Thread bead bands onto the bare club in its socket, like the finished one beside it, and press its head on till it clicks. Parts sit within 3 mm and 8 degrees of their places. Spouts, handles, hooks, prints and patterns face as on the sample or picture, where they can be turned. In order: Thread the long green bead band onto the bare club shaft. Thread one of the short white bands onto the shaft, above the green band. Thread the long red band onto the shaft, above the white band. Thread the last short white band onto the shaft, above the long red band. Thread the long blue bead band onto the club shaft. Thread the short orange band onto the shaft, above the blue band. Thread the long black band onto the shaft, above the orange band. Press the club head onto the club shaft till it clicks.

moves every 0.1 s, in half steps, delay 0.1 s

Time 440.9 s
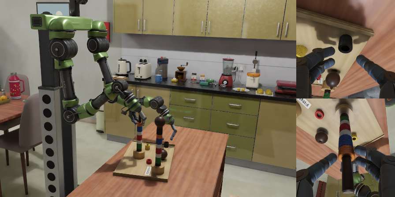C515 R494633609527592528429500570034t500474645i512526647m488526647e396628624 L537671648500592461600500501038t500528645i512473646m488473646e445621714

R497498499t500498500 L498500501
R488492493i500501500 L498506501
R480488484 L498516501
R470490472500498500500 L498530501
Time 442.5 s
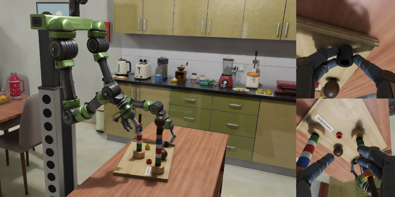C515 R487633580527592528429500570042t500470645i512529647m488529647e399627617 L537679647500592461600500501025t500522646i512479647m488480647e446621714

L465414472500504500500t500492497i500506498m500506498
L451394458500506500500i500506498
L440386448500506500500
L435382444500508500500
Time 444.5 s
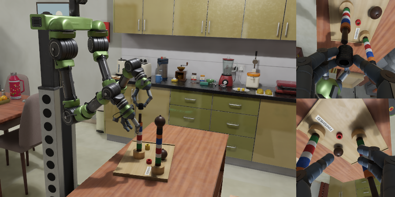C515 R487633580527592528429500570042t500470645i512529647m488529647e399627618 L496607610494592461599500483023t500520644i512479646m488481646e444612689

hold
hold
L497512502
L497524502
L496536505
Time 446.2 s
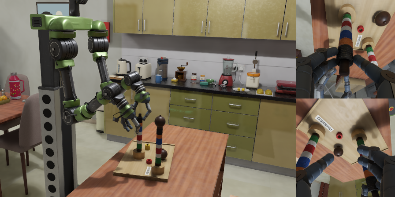C515 R487633580527592528429500570042t500470645i512529647m488529647e399627617 L495626610494592461599500483026t500522645i512478646m488479646e439618697

Lt500507500i500494500m500493500
Lm500494500
hold
L498498504t500504500i500496500m500496500
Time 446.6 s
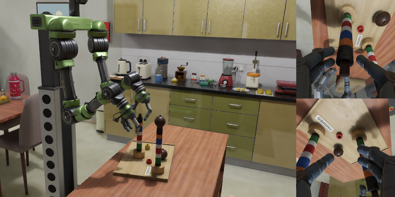C515 R487633580527592528429500570042t500470645i512529647m488529647e399627617 L495626610494592461599500483040t500529645i512472647m488472646e439618697

L501496516t500512500i500489500m500488500
L503496531501502502500t500512500i500488500m500488500
L513510549501504502500
L522528560499506503500i500496500
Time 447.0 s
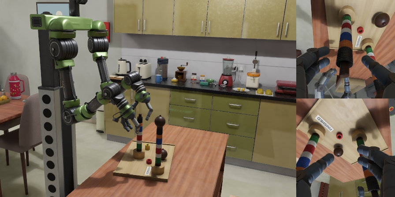C515 R487633580527592528429500570042t500470645i512529647m488529647e399627617 L495626612493592462598500483061t500540645i512462647m488462647e439618698

L541558557500506500500
L559580543500506500500
L577598517
L593604492
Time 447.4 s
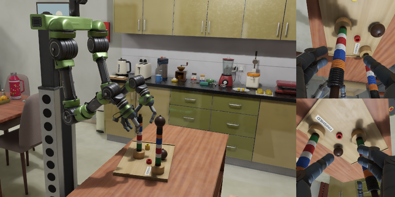C515 R487633580527592528429500570042t500470645i512529647m488529647e399627617 L502635620491592462598501479065t500542645i512460647m488460646e438620703

L601602468
L604598451499496498500
L600594438499494498500
L592588433499492498500
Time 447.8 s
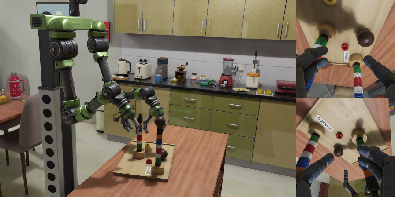C515 R487633580527592528429500570042t500470645i512529647m488529647e399627617 L517651615491592462598501479065t500542645i512460647m488460646e444618701

L572574442499492498500
L549556454
L526534474
L510516486
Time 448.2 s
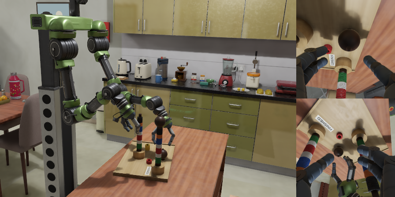C515 R487633580527592528429500570042t500470645i512529647m488529647e399627618 L528662606492592462598501483065t500542645i512460647m488460646e454610693

L502504496499498498500
hold
hold
hold
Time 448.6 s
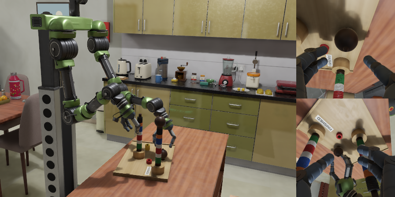C515 R487633580527592528429500570042t500470645i512529647m488529647e399627618 L529664605493592462599501484065t500542645i512460647m488460646e455608691

L499510503
L499526503
L499548503499500498500
L501562502
L499562503
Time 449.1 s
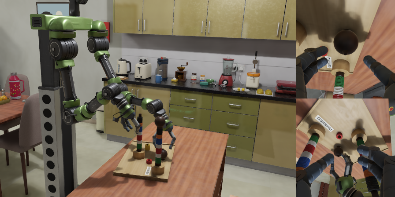C515 R487633580527592528429500570042t500470645i512529647m488529647e399627618 L529666605493592462599501484065t500542645i512460647m488460646e455608691

L499550503t500495500i500504500m500504500
L499532503i500505500m500505500
L497518502t500495500i500505500m500505500
Lt500495500i500505500m500505500
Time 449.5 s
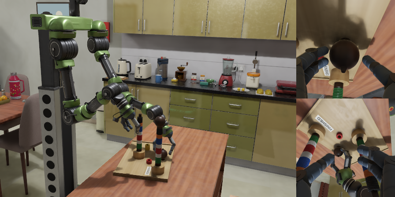C515 R487633580527592528429500570042t500470645i512529647m488529647e399627618 L530675605494592461599500484059t500538645i512462647m488462646e456607690

L497502502t500495500i500505500m500505500
Lt500495500i500505500m500505500
L499496503t500500501i500501500m500505500
L499484503t500495499i500504499m500503499
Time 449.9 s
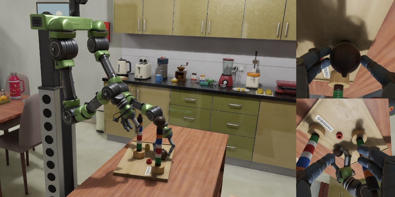C515 R487633580527592528429500570042t500470645i512529647m488529647e399627618 L529677605494592461599500484051t500534645i512466647m488467647e456606690

L497466502t500486497i500511498m500510498
L491432504t500476493i500517496m500516496
L482400505t500476493i500519496m500518496
L474372507t500476492i500520495m500519495
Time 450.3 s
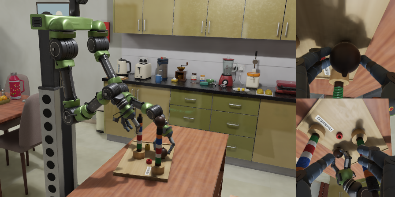C515 R487633580527592528429500570042t500470645i512529647m488529647e399627618 L530674605494592461599500484048t500533645i512467646m488468646e455607691

L467360507t500477493
L460356509
L458354508
L454354510501502502500
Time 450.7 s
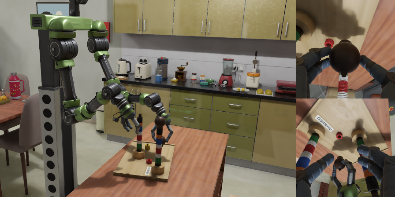C515 R487633580527592528429500570042t500470645i512529647m488529647e399627618 L525653606494592461599499484047t500531645i512467646m488468646e452611693

L453354509
L449356509
L444358510
L434362512
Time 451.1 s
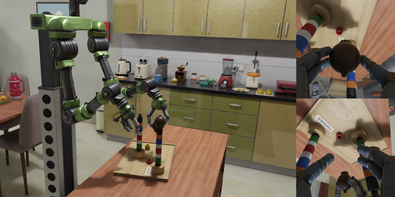C515 R487633580527592528429500570042t500470645i512529647m488529647e399627618 L519632607494592462599500483047t500531645i512467646m488468646e450611692

L425370513
L412386514
L404404514
L412432514
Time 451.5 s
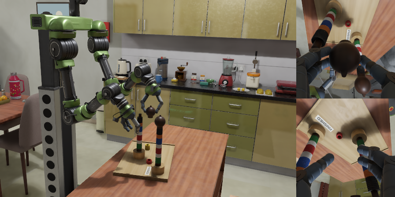C515 R487633580527592528429500570042t500470645i512529647m488529647e399627618 L508612608494592461599500483047t500531645i512467646m488468646e449609689

L427458512
L453480509
hold
hold
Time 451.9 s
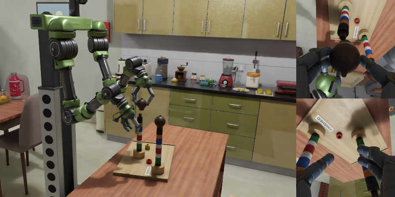C515 R487633580527592528429500570042t500470645i512529647m488529647e399627618 L496604610494592462599500483047t500531645i512467646m488468646e446610687

hold
hold
hold
L497510502
L497524502
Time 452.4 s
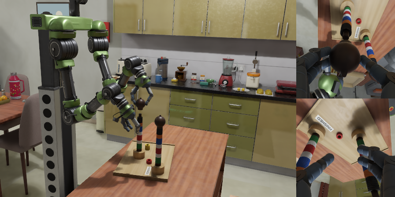C515 R487633580527592528429500570042t500470645i512529647m488529647e399627617 L495603610493592462599500483047t500531645i512467646m488468646e445610687

L498536504
L499538503
L499536503
L499534503
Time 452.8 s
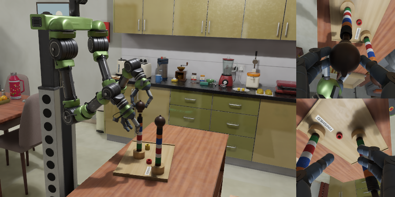C515 R487633580527592528429500570042t500470645i512529647m488529647e399627618 L495608610493592462599500483047t500531645i512467646m488468646e444612689

L498532504
L498530504
L498532504
L498532504
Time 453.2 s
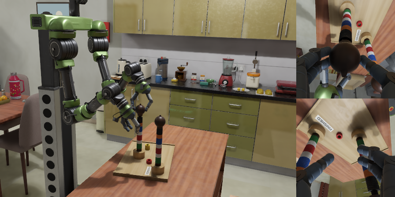C515 R487633580527592528429500570042t500470645i512529647m488529647e399627618 L495613610493592462599500483047t500531645i512467646m488468646e442614691

L498532501
L498528501
L499528503
L498528504501500502500
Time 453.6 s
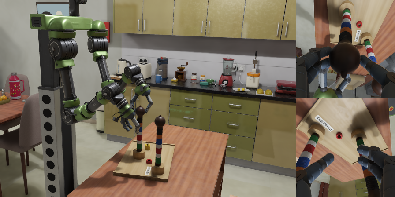C515 R486632580527592528429500570042t500470645i512529647m488529647e399627618 L495615610494592461599499483047t500531644i512468646m488468646e442615692

hold
hold
hold
L498514501
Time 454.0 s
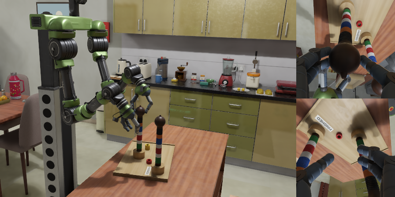C515 R486633580527592528429500570042t500470645i512529647m488529647e399627617 L495615610494591460599499483047t500531644i512468646m488468646e442615693

L498502501504500502500
L498500501
L497500502t500482496i500515498m500515498
L497500502t500494499i500505499m500505499
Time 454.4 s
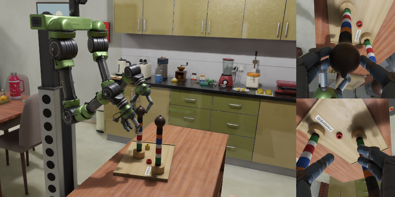C515 R487633580527592528429500570042t500470645i512529647m488529647e399627617 L496615610493592461599500483047t500531644i512467646m488468646e442615692

L495498503t500501500i500500499m500499500
Lt500502500i500499500m500498500
Lt500503500i500498500m500497500
Lt500504500i500496500m500496500
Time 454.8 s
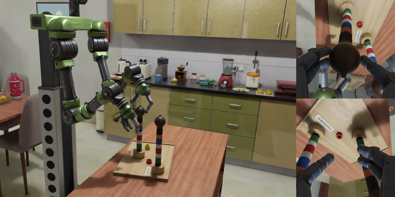C515 R487633580527592528429500570042t500470645i512529647m488529647e399627617 L495615610493592461599500483051t500534644i512465646m488466646e442614692

L499498503t500514501i500487500m500488500
L499488510t500514501m500488500
L501478521
L504462543t500504500m500496500
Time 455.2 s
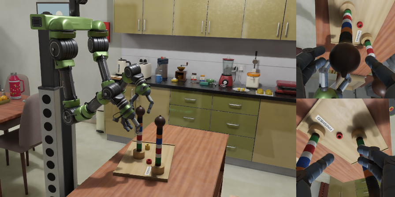C515 R487633580527592528429500570042t500470645i512529647m488529647e399627617 L495615610493592462599501483072t500545645i512455647m488456646e442614692

L507450567
L512442585
L514440591
L512448578
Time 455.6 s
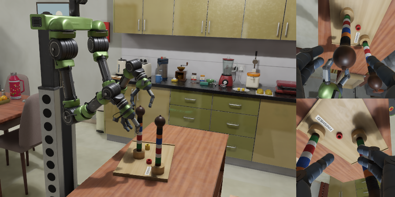C515 R487633580527592528429500570042t500470645i512529647m488529647e399627617 L497607619493592461599500483079t500549645i512452646m488453646e444615694

L509462558
L504476536
hold
hold
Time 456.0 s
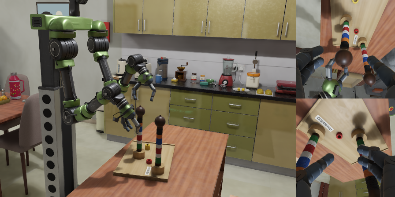C515 R487633580527592528429500570042t500470645i512529647m488529647e399627617 L498602628493592461599500483079t500549645i512452646m488453646e446615696

hold
hold
hold
hold
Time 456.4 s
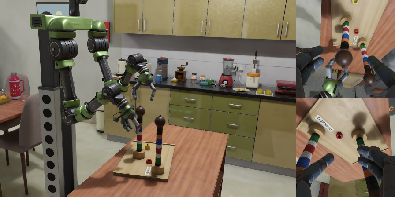C515 R487633580527592528429500570042t500470645i512529647m488529647e399627617 L498601628493592461599500483079t500549645i512452646m488453646e447614696

hold
hold
hold
hold
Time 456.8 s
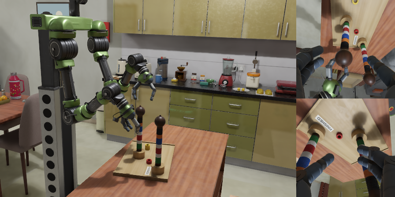C515 R487633580527592528429500570042t500470645i512529647m488529647e399627617 L498601628493592461599500483079t500549645i512452646m488453646e447614696

done
